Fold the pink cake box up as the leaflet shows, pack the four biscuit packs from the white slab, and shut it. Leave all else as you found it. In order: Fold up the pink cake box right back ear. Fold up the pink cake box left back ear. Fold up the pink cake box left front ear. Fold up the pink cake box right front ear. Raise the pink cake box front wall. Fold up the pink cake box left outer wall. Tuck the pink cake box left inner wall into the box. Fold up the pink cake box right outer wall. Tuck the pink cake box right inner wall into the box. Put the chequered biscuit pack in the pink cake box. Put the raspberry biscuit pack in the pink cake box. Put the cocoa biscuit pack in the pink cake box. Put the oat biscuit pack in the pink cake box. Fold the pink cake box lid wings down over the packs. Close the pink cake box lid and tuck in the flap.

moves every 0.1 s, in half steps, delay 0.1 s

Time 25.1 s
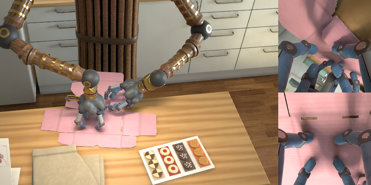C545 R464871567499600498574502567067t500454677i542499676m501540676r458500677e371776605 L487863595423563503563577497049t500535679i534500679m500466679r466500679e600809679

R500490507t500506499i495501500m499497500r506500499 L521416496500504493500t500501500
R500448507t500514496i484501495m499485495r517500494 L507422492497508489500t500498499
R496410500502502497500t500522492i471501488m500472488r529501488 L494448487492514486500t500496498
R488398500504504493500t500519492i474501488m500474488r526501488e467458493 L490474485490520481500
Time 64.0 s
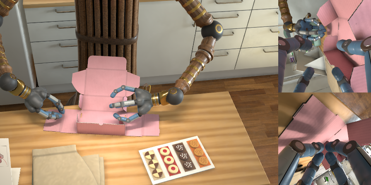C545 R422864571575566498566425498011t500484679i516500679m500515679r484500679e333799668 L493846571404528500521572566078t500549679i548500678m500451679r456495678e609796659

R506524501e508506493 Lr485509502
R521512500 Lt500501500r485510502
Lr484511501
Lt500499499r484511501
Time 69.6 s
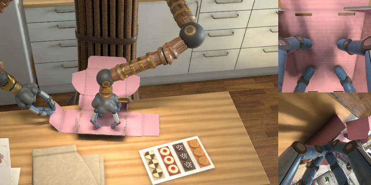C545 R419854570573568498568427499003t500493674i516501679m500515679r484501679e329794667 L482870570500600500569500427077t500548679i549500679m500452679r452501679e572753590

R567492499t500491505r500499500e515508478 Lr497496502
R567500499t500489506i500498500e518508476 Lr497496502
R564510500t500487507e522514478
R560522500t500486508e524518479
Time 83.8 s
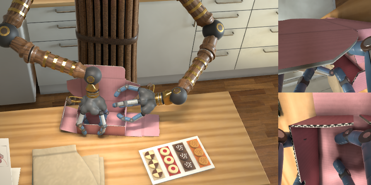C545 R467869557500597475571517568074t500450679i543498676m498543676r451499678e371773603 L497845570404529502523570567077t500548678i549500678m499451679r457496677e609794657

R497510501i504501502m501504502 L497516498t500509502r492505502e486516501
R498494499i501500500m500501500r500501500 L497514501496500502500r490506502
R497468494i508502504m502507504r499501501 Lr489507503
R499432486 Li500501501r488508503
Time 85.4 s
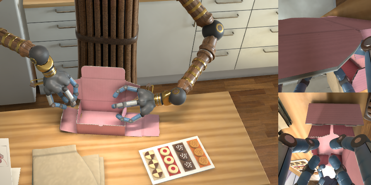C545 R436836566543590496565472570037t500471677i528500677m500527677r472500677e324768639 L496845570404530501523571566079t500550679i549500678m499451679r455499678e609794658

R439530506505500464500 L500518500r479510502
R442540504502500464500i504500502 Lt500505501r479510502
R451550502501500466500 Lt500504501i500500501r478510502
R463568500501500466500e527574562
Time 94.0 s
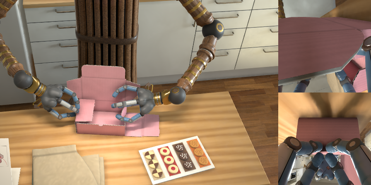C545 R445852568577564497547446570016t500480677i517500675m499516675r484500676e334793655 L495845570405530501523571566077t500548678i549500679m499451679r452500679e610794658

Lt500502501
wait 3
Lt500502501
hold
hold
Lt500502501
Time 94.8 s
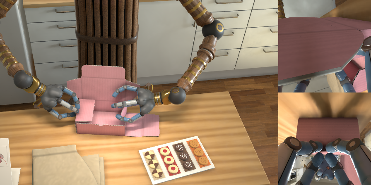C545 R445852568577564497547446570016t500480677i517500675m499516675r484500676e334793655 L495845570405530501523571566078t500549679i549500679m499451679r452500679e610794658

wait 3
Lt500502500
hold
Lr476513501
hold
Lt500502500
hold
hold
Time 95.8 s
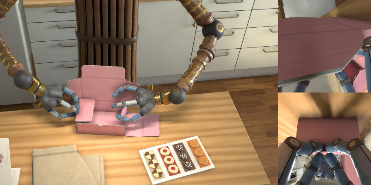C545 R445852568577564497547446570016t500480677i517500675m499516675r484500676e334793655 L495845570405530501523571566078t500549679i549500679m499451679r452500679e610794658

hold
hold
hold
hold
hold
hold
hold
hold
Lr476512500
hold
Lr476512501
Lt500503501
Lr475512501
hold
hold
hold
hold
Lr475512501
hold
hold
hold
hold
Lt500502500
hold
hold
hold
hold
hold
hold
hold
Lt500503501
hold
hold
Lr474512501
hold
hold
hold
hold
hold
Lr475512501
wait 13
Lt500502500
hold
hold
hold
hold
hold
hold
Lt500503501
hold
hold
hold
hold
hold
hold
hold
hold
Lr476512501
hold
hold
hold
hold
hold
hold
hold
hold
hold
hold
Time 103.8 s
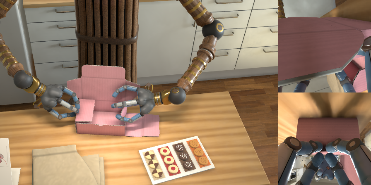C545 R445852568577564497547446570016t500480677i517500675m499516675r484500676e334793655 L495845570405530501523571566078t500549679i549500679m499451679r452500679e610794658

hold
Lr476511501
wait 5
R503496502502500517500
R506490501502500533500
R510490499500500537500t500501500i499500500m500499500r501499500
R510492499501500535500t500502499i497501499m500498499r502500499
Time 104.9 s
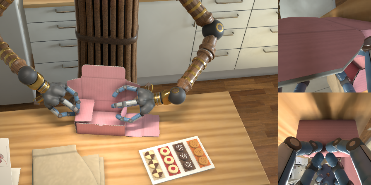C545 R446852568563577498557455569016t500480677i518499676m500516676r484500676e331784645 L495845570405530501523571566078t500549679i549500679m499451679r452500679e610794658

R509494501501500535500t500501500i498501500m500499500r501500500
R509498501500500532500t500501500i497501499m500499499r501500499
R509502501500500528500t500500501i499501500m500501500r499500500
R509508501500500523500 Lr477512501
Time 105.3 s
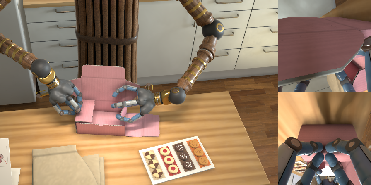C545 R447851568543590498566470569014t500482677i516500676m500515675r485500675e334775632 L495845570405530501523571566078t500549679i549500679m499451679r451500679e610794658

R507514500501500514500
R504518500t500500499m501500500r500499500e512496484
hold
R500512500
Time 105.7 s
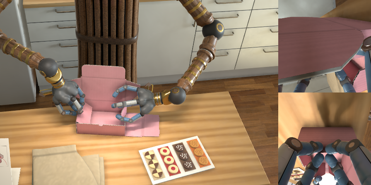C545 R447853568538593499568474569015t500482676i514502674m498516675r483501675e336772627 L496845571405530501523571566077t500548679i549500679m499451679r451500679e609794658

Rm502498500r502499500
Rt500501500i500498501r503499499
Rt500502499i499498500m502496499r504499498
Ri498498499m502495498r505498497
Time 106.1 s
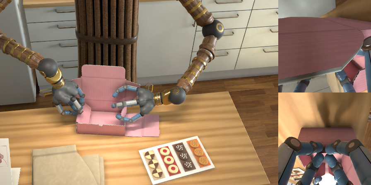C545 R447853568538593499567474569014t500482676i514501674m498516675r483501676e336772627 L495845571405530501523571566078t500548679i549500679m499451679r452500679e609794658

Rt500502499i497499499m502494497r507499497
Rt500503499i496499499m502493496r507499496
Rt500503499i495499498m502492496r508499496 Lr477511501
Rt500503498m502491495r509498495
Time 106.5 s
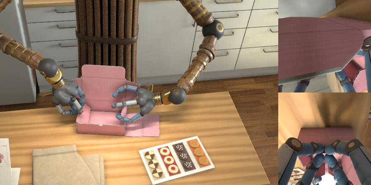C545 R448853568538593499567473569010t500485674i513501673m498515675r485502675e336772627 L495845571405530501523571566077t500548679i549500679m499451679r452500679e609794658

Ri494499497m502491495r510498495 Lt500504500
Rt500502499i493499497m502490494r511498494
Rt500502499i492499496m502489493r511498493 Lt500504501
Rt500503499i491499495m502488493r512498493
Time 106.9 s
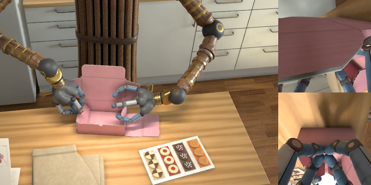C545 R448853568538593499567473569007t500488673i513500673m498514675r486502675e336772627 L495845570405530501523571567077t500548678i549500679m499451679r451500679e609794658

Rt500503498i490500494m502487492r513498492
Rt500503498i489500494m502487492r514498492
R500508496t500501499i491500496m502490494r511499493
Rt500504498i487500493m502485491r516499490
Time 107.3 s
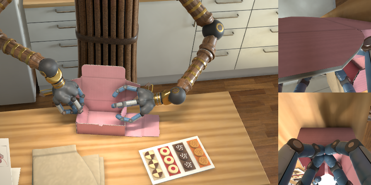C545 R448853568538593499567473569005t500489672i513500673m498513674r486501675e337773627 L495845570405530501523571567078t500549679i549500679m499451679r451500679e609794658

Rt500505497i486500492m502484490r516499489
Ri485500491m502483489r517498489
Rt500506496i484500490m502482488r518498488 Lr478511501
Ri483500489m502481487r519498487 L503510495
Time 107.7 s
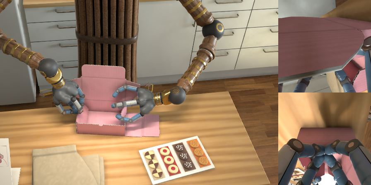C545 R448853568538593499567473569004t500489672i513500673m498513674r487502674e337772627 L495845570405530501523571567078t500549679i549500679m499451679r451500679e609794658

Rt500507495i482500489m502480486r520498486 L505488487
Rt500508495i481500488m502480486r521498486 L506472481500502504500t500496500i495500499m501504500r495503501
Rt500508494m503479485r521498485 L502476485488508500500t500488499i489500499m501509500r513496499
L497486494478514494500t500486499i487500499m500512500r515492498e500486472
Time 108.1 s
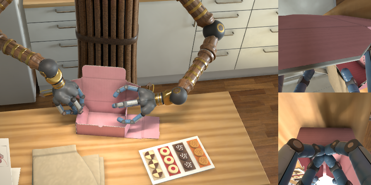C545 R448853568538593499568474569004t500489672i512500672m497512674r487502674e336772627 L496840567405530502525573563072t500546679i545500679m500454679r444505680e610793655

L495492497471516490500t500487500i488500500m500512500r514495499e501484470
L493492496468516491500t500489500i489500500m500512500r512498499e500486477
L493492496470514492500t500495500i496500500m500505500r512499500
L494494494471514490500t500496500i495500500m500505500r513500500
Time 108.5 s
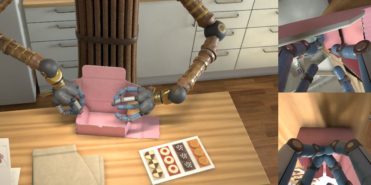C545 R448853568538593499568474569004t500489672i512499672m497512674r487502674e336772627 L495839566407537505536583542044t500532679i532500679m500468679r461500679e610790651

L496496495470514488500t500494498i492500497m500509497r507500497
L493494496469514489500t500499500i499500500m500501500r500500499
L493494496469516489500t500499500i500500501m500500501r503500500e504482477
L493494496470516488500t500495498i493500497m500507497r510500497
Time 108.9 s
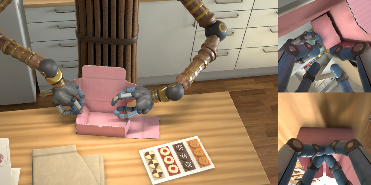C545 R448853568538593499568474569004t500489672i512499672m497512674r487501674e336772627 L494838564412546506547587517039t500529679i529500678m500471679r466500678e611786647

L493494496470516488500t500500501i501500501m500499501r499500501
L489494499472516489500t500502501r501500501
L489496499473516487500m500495502
L488496500471516486500e502474471
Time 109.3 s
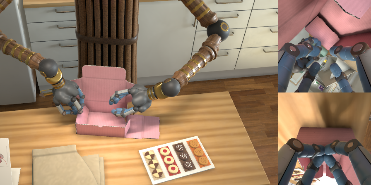C545 R448853568538593499568474569004t500489672i512499672m497512674r487501674e336773627 L493838563417556506555583492039t500530679i529500679m500471679r469500679e612782643

L486494501473518487500e503470470
L485494503474518485500
L483496506475518483500
L480496507476520482500
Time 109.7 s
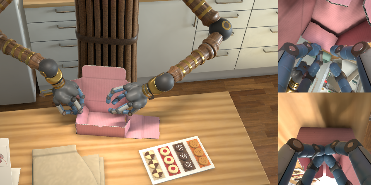C545 R448853568538593499568474569004t500489672i512499672m497512674r487501674e336773627 L490837564425566505561572468040t500530679i530500679m500470679r470500679e613776637

L478496506478520483500
L474496508479520481500
L474500508480520479500
L472502509480520479500
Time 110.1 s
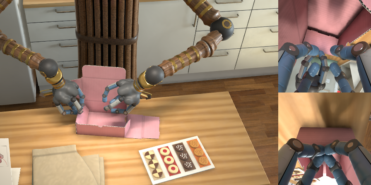C545 R448853568538593499568474569004t500489672i512499672m497512674r487501674e336773627 L485837565436577504564556447040t500530679i530500679m500470679r470500679e611768627

L469508510481520477500e472460440
L464516511482520476500e462462434
L455530511484520475500e447470428
L456532509488516477500
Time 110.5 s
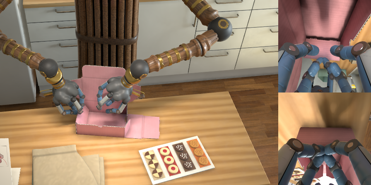C545 R448853568538593498568474569004t500489672i512499672m497512674r487501674e336773627 L478842567451587502562537431040t500530679i530500679m500470679r470500679e603760613

L475518504495508485500
L494504503
hold
hold
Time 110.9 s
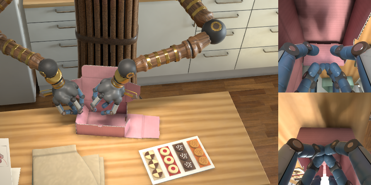C545 R448853568538593499567474569004t500489672i512499672m497512674r487501674e336773627 L475844567457590501562531428040t500530679i530500679m500470679r470500679e598759609

hold
R496510502501502487500 L488522498
R495512504501504475500 L477542496500502500500
R495512504499504481500 L472550496
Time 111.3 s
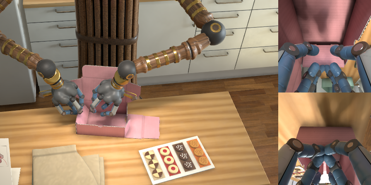C545 R448853568546589498566468568003t500489672i511499672m497512674r487501674e334776633 L472849567456590502561531427040t500530679i530500679m500470679r470500679e595762608

R498510503t500508495 L473550494499502502500
Ri482501488 L473560498500502504500e468536496
L471566502498500508500
R501508503500500500500 L468552503498500512500
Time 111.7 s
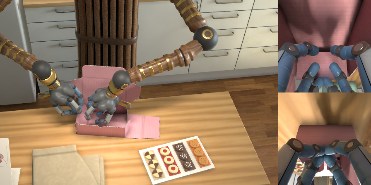C545 R448853568548587497565466568003t500489672i511499672m497512674r487501674e333777635 L466862566454589502559533427040t500530679i530500679m500470679r470500679e589770607

L465530505500500516500
L468514503500498516500
L472508505499498513500
L476506505499500509500m496497502r496497502
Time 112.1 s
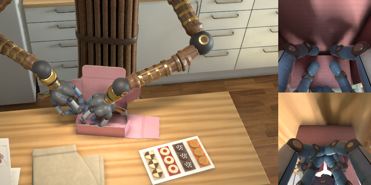C545 R447853568548588497565467568003t500489672i511499672m497512674r487502674e333777635 L460866566444583502556540427036t500530679i530500679m504474677r475504677e587778611

L482504503m495495503r494495503
R501508503500500493500 L485502503m494493503r493494503
R498506503501500487500 Lm493492504r491493504
R500508504 Lm492491504r490492504
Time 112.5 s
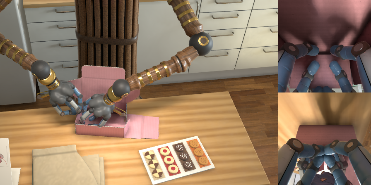C545 R446853568551586497564464568003t500489672i511498672m497512674r487502674e332779638 L459867566443582503555541427036t500530679i530500679m504474677r475504677e587779611

R504508505500498496500 Lm491491504r490492504
R505512503 Lm491490504r490492504
R507516504 Lm491490503r489492504
R507520504 Lm491490503r489492504
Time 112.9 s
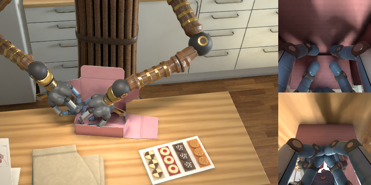C545 R446853568553585497564463568003t500489671i511499671m497512674r487502674e332779639 L459867566443582502555540427038t500530679i530500679m502473678r473502678e587779611

R507522504 Lm491490503r489491504
R507522504 Lm491489504
Lr489491504
hold
